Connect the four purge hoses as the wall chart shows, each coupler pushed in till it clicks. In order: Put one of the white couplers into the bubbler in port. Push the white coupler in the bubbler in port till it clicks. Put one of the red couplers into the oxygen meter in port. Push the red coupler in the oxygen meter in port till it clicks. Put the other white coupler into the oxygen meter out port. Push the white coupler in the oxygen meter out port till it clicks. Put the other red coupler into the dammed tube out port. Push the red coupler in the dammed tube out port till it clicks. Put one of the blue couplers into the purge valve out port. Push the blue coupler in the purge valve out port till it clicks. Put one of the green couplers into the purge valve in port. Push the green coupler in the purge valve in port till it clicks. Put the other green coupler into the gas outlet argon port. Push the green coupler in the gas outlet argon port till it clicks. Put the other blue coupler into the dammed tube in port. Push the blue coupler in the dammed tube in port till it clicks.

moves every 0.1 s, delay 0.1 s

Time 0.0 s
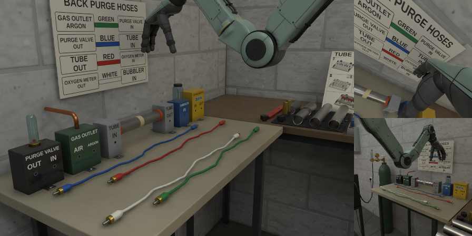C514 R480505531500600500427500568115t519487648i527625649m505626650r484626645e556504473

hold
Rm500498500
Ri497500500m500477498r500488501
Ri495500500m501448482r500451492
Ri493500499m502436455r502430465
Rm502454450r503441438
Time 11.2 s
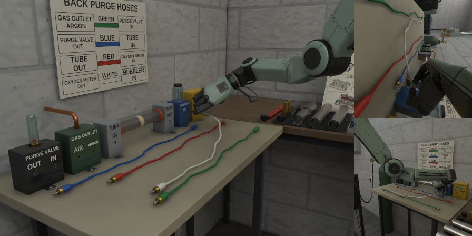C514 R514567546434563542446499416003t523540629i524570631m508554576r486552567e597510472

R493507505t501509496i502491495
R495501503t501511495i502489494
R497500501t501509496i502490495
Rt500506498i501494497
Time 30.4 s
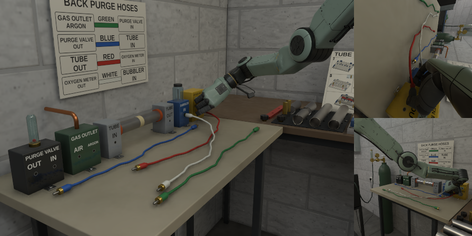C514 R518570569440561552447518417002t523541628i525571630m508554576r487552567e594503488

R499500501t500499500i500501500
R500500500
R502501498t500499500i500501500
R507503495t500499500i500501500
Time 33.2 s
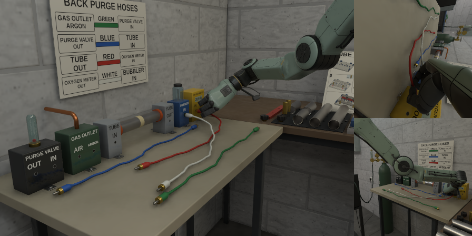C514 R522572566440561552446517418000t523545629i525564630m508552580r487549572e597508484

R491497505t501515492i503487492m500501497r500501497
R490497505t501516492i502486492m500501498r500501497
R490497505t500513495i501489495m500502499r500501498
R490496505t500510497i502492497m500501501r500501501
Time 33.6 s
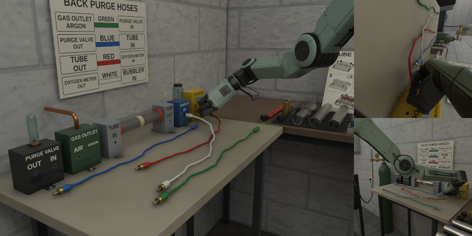C514 R521572566441561552446517418000t524545628i525564629m508553577r487550568e596506485

R491498506m500500503r500500503
R492499507t500510496
R493500505m500500503r500499502
Rt499511496i500491496
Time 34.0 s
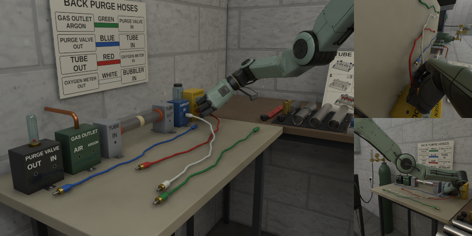C514 R521572567440561552446517418000t524545628i527564629m508553580r487551571e596505486

Ri500490496m500500501
R492498503t500512495i501490495
Ri501489495
Rt500513494m500500499
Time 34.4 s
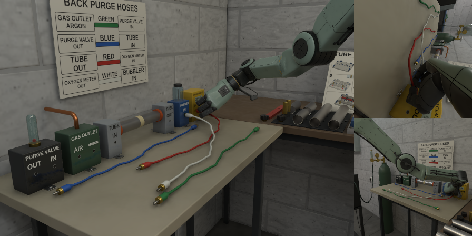C514 R521572567440561552446517418000t524545628i527564629m508553581r487550572e596505486

Ri501488494r500500499
Rt501514494m500500499
Rt501515494m500500499
hold
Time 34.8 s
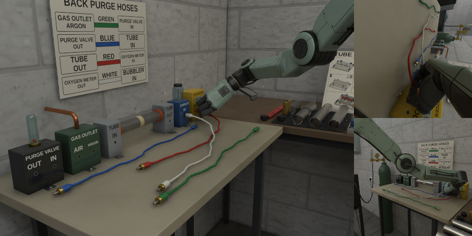C514 R521572567440561552446517418000t524545627i525564629m508553580r487550571e596505486

R494497503t500509496i501493496m500500502r500500502
R495497501t499499500i499504500r500499506
R497496500t499492501i499512501m500497506r500499507
R499495499t498490503i498513502m500498506r500499506
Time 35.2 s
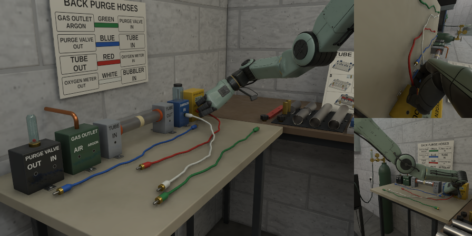C514 R521572567440561552446517418000t524544627i525566629m508553582r487549575e596505486

R501492498t498491502i499511502r500500504
R504488497t499496500i499503500m500502504r500500502
R505478496t500500499
R506471494499501500500
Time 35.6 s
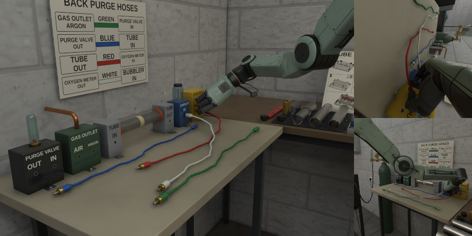C514 R521567566440561552446517418011t522534629i523578630m508552588r487549580e597507484

R503471486497504499500i500499500
R497475477495507499500
R492481467492510499500
R490488459489512498500
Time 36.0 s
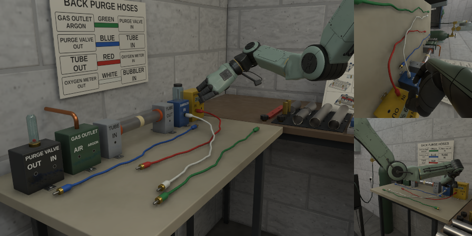C514 R522555559445565553440514421010t522535628i523577630m508553589r487549580e599514476

R490492455488514498500
R490494455487514498500
R490496455486513499500
R490497456486513499500
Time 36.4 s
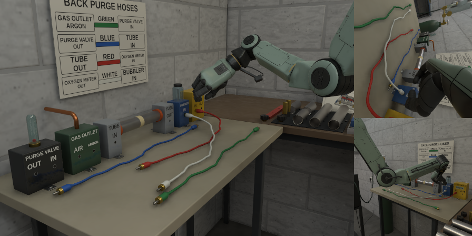C514 R518552539459576550425502434010t522536628i523577630m508553589r487549580e600523461

R490499456486512498500
R491500456486512498500
R492501456485512498500
R492501456485512498500
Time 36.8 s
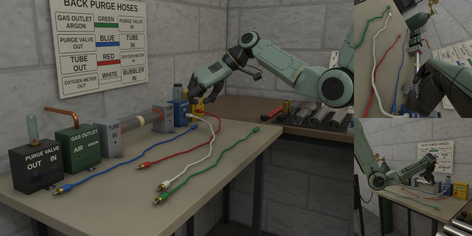C514 R514552517471588538412491453010t522536628i523577630m508553589r487549580e602528446

R491503457485511498500
R491504457485511499500
R491505456485512499500
R491506456485512498500
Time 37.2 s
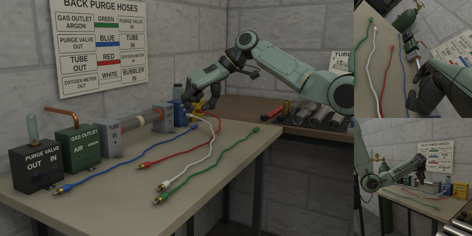C514 R511554500478595524406486470010t522536628i523577630m508553589r487549580e603530439

R491507456485511498500
R490508456485512498500
R490509456486512498500
R490509456486512498500
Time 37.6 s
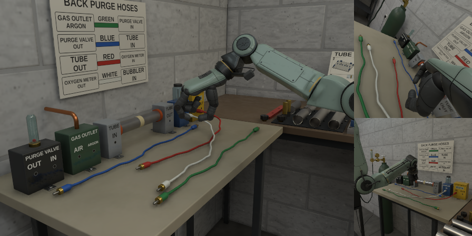C514 R507557479485599506401485491010t522536628i523577630m508553589r487549580e607532431

R489510456486513498500
R488511456486513498500
R488512456487513498500
R487513456488514499500
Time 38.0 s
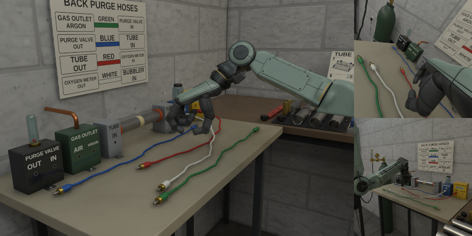C514 R502562459488599488401490513010t522536628i523577630m508553589r487549580e611532425

R486514456488515499500
R485514457488515499500
R485514459490515500500
R485514462491515501500
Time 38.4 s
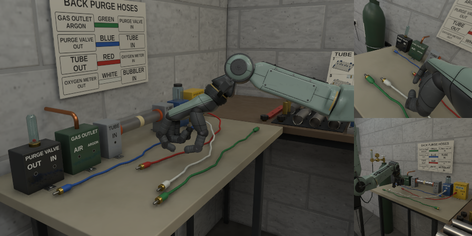C514 R495569437485595473408497539010t522536628i523577630m508553589r487549580e614533421

R488510470493512501500
R492506480495507501500
R496503491498503501500
R499501498499501500500
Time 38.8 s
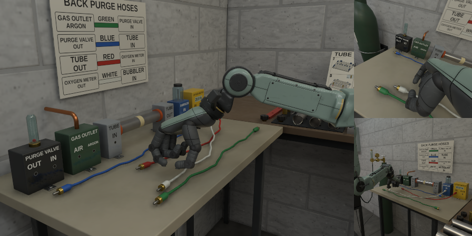C514 R491572427481593468414499550010t522536628i523577630m508553589r487549580e615533421

hold
hold
R497504495i500499500
R494508491
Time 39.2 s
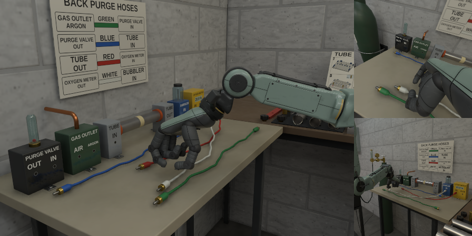C514 R491572427481593468414500551010t522536628i523577630m508553589r487549580e615533421

R491512487t501504499i501496499m500500498r500500498
R491515487t500502500i500499500m500500501r500499500
R494517491t500503499i500497499m499500500r500500499
R498515496t500499501i500501501m499500501r500500501
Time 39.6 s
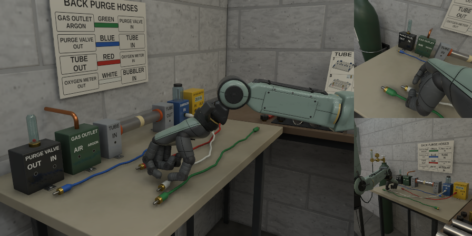C514 R487579422481593468414500551006t523538628i524574630m508553589r487548579e612533421

R500510499t500499500i500499500
R501506500t500499501i500501501
hold
hold
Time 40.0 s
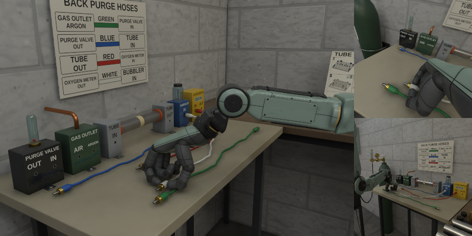C514 R487582421481593468414500551006t523538628i524575631m507553589r487548579e612533421

Rt499501501i500498500
Rt499504501i500495500
Ri500495500
Rt499504500i500495500
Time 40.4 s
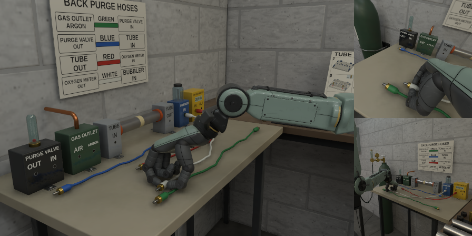C514 R487582421481593467414500551003t523540629i524572631m507553589r487548579e612533421

Rt500502498i501497498
Rt500508496i501492496m501500497r500500497
Rt501513494i503488493m501500496r500500496
Rt501514494i503487493
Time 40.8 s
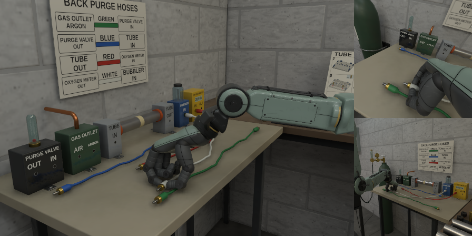C514 R487582421481593467414500551002t523540628i524570630m508553587r487549578e612533421

Rm500500496r500500497
R500500501m500500496r500500497
R500497501m500500496r500500497
R500489503500501500500m500500496r500501497
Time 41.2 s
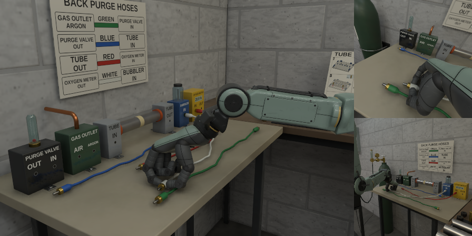C514 R487582421481593468414500551001t523541628i526569630m508553582r487549574e612533421

R502479507500503500500m500500496r500501497
R504469513500505499500
R506461519500507499500m500501497r500501497
R506457524500508499500
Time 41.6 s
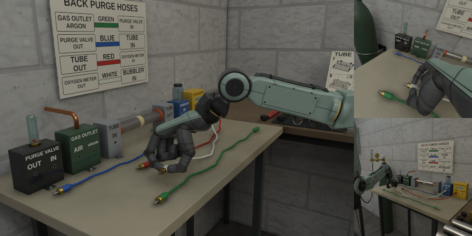C514 R488571425479593469417500556001t522541628i526569630m508553578r487550570e612533421

R508456527500509499500
R509456529499510498500r500502499
R509457531499510498500
R510458532500510498500
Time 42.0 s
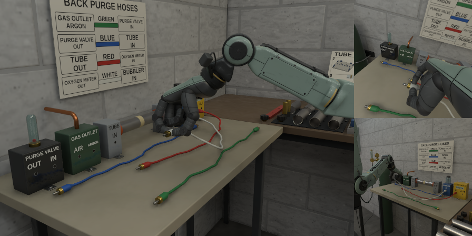C514 R492550439476593471427502568001t522541628i526569630m508554576r487552568e608532422

R512460534500511498500
R512462536500511499500
R513464538499511499500
R515467539499512498500
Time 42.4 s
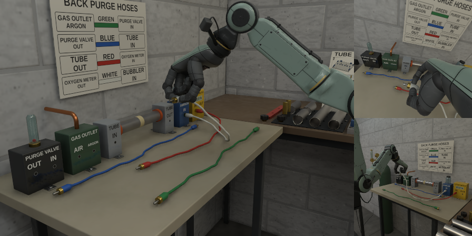C514 R498533455472593474439504580001t522541628i526569630m508554576r487552568e602531426

R515470541500513498500
R516473543500513498500
R517476544499513498500
R518480546499513498500
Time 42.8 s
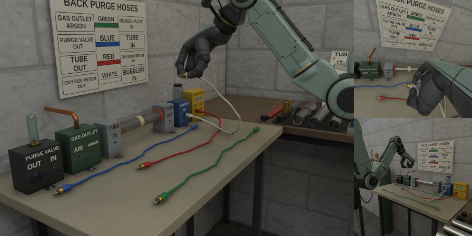C514 R504522471470593478454506589001t522541628i526569630m508554576r487552568e596530431

R519483548499513498500
R519487548499514499500
R519492549500515499500
R520497549500515498500
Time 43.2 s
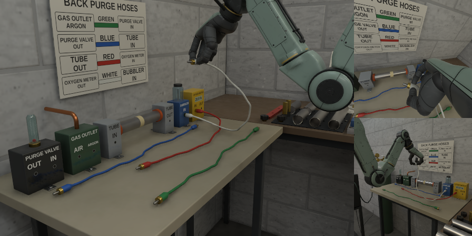C514 R512516492467593483473508596001t522541628i526569630m508554576r487552568e590527440

R519501549499514499500
R519507548499514499500
R519510548499515499500
R518515547500515499500
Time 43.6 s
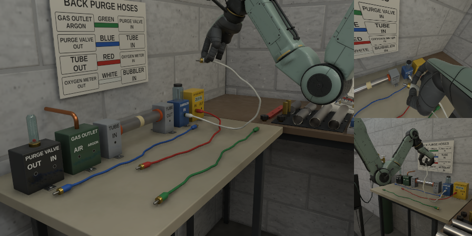C514 R520518513465593488494511599001t522541628i526569630m508554576r487552568e589524448

R517519546500514499500
R516523544500514500500
R515526543500514500500
R514530541499514500500
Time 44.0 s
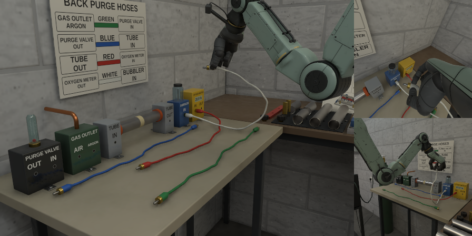C514 R528528536463593494518513598001t522541628i526569630m508554576r487552568e591523454

R513532540499514500500
R511535538500514500500
R510537535500513500500
R508540533500513500500
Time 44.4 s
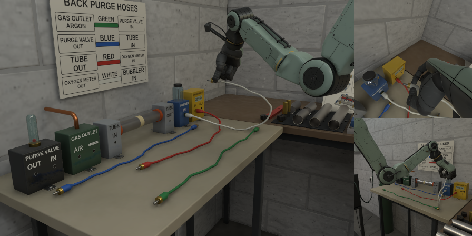C514 R533541551463593498535516592001t522541628i526569630m508554576r487552568e592522458

R507542532500513500500
R506543529500512500500
R504544527500512500500
R500540525501510500500
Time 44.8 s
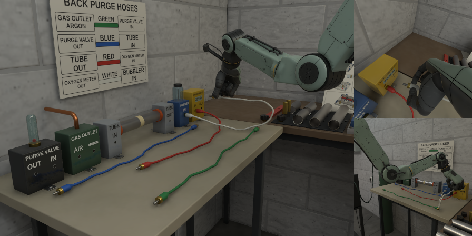C514 R536559565463593503551518584001t522541628i526569630m508554576r487552568e591519463

R495534521501508500500
R490522517
R486512512501502500500
R489505507
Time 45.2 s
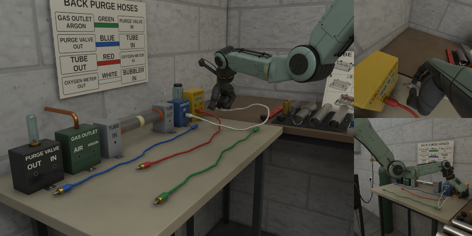C514 R533572574463593507559518579001t522541628i526569630m508554576r487552568e586513471

R493501504
hold
R499500500
hold
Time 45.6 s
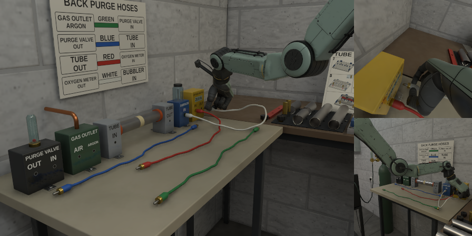C514 R531572575463593507559517579001t522541628i526569630m508554576r487552568e584511473

hold
R497499501500502499500
R495499503499504499500
R493499504499504499500
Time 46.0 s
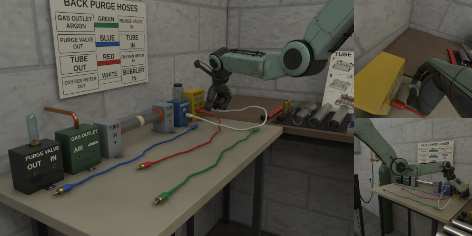C514 R530573576464593508562517577001t522541628i526569630m508554576r487552568e583510474

R493499504
R494500503500501499500
R496500503
hold
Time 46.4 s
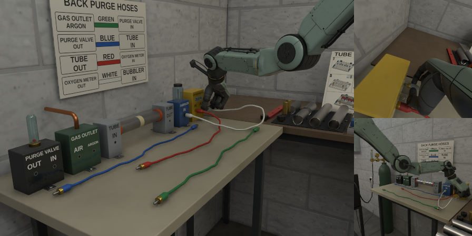C514 R528573577466594508564517575001t522542628i526569630m508554576r487552568e580507476

hold
hold
R498499501
R497499502
hold
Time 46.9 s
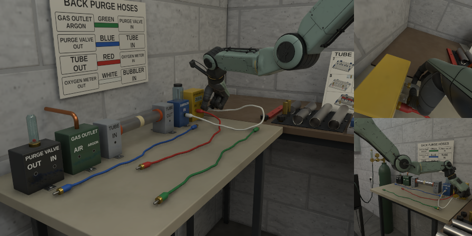C514 R528573578466594508564517575001t522542628i526569630m508554576r487552568e580506477

R497500501
hold
hold
R497499502
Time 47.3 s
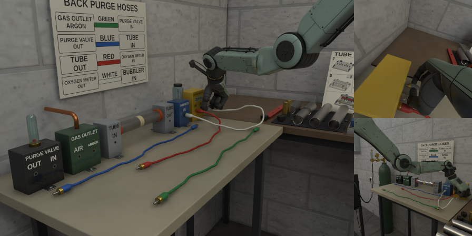C514 R527573578466594508564517575001t521542628i526569630m508554576r487552568e579506477

R496500502
R495500502
R496500502
hold
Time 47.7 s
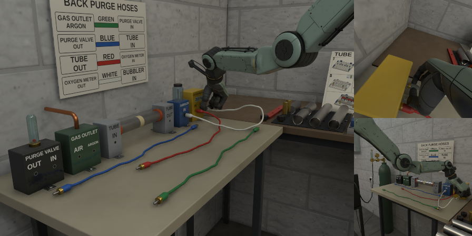C514 R527573578466594508564517575001t521542628i526569630m508554576r487552568e579505478

hold
hold
R498500501t502506498i500493497
R499500500t501500500i500499500
R501500499500499501500t500499500i500501500
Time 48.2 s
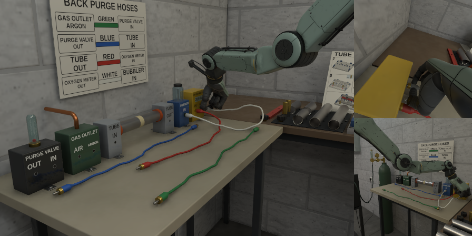C514 R527572578465593508564517575001t521541628i526570631m508554576r487552568e579505478

R503501497500498501500
R507502495501496502500t499499499i500500499
R511502493502494503500t500499499i500501499
R512502493502494503500t500498500i500502500
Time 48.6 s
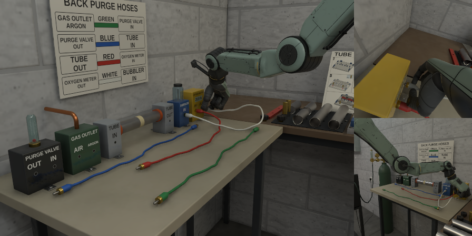C514 R528573577463593508560518578004t521539628i526571631m508554576r487552568e581508475

R509501495502495502500t500499500
R505501497i499502500m500499505r500498505
R501501499500499501500t501501501m500500507r500499506
Ri498501500m500500507r500499506
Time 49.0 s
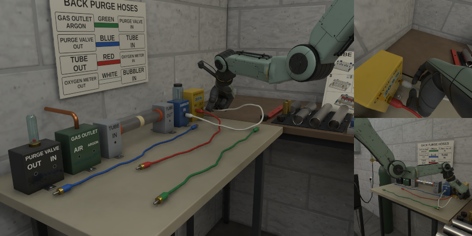C514 R532573575460591508555517582006t521538628i525574630m508553579r487551570e587514470

Rm500500507r500499506
Rt500501500i499499500m499499507r500498506
Rt500505500i500495500
hold
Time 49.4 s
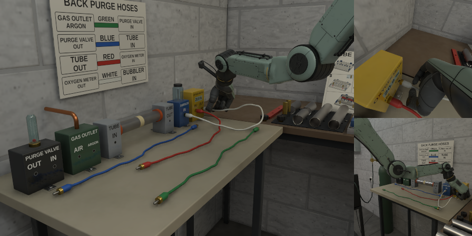C514 R532573575460591507554518582003t522540629i524573631m508552589r487549579e587514470

Ri500495500m500500501
Rt501503500i501495500
Rt501503500i501495500
Rt501503500i501495500
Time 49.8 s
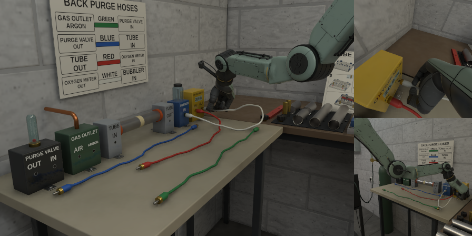C514 R532573575460591507554518582000t522544629i525568631m508552590r487549579e587514470

Rt500504499i500494499
Rt500502499i500499499
Rt501507496i501493496m500500498r500500499
R499500500t501511494i502489494m500500496r500500496
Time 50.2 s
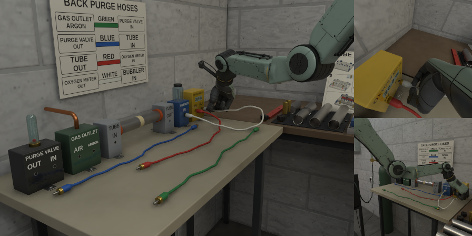C514 R532573575460591507555518582000t522544630i525566632m508552590r487549579e587514470

hold
Rt501510495m500500496r500500496
Rt502512494i503489494m500500496r500500497
Rt502514492i503487492m500500496r500500497
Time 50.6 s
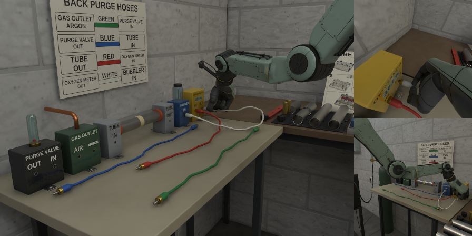C514 R532573575460591507555518582000t522545629i526565631m508552584r487549574e587514470

R498500501t502516491i502485490m500500496r500501497
Rt501517490i500484489m500500496r500501497
R496499502t503519489i504482489m500500496r500501497
R493498504i504481488m500500497r500501497
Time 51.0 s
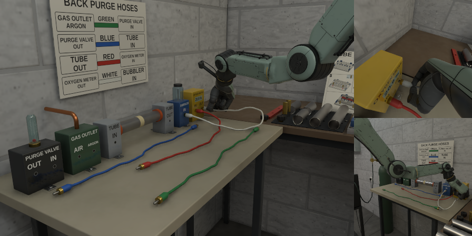C514 R532573575460591507555518582000t522546628i525565630m508552579r487550570e587513471

R491497505t503519489m500501497
R490496506r500501498
R490496506m500501499
R489497506
